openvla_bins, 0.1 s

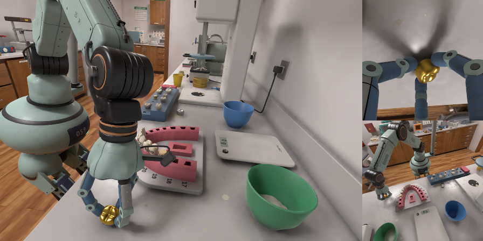R -127 170 336, -14 96 24, -38 17 -91, 26, tips 0 -17 144, 22 9 145, -21 9 145. Base. Camera 326, 7 -90 -43

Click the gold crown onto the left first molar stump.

128 127 129 128 128 128 22 128 126 129 132 129 129 124 129 129 128 128 128
